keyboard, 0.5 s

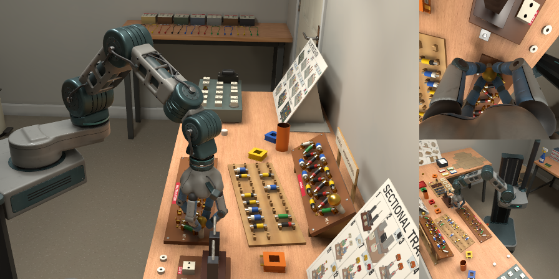R -12 730 1031, 0 100 0, -90 0 44, 26, tips 0 -22 156, 23 0 157, 0 23 157, -22 0 157. Base. Camera 794, 1 44 90, 100 -1 0

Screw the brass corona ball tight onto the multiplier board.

> w1 z10 thumb 0 -17 6 index 25 0 11 middle 0 25 11 ring -24 0 12
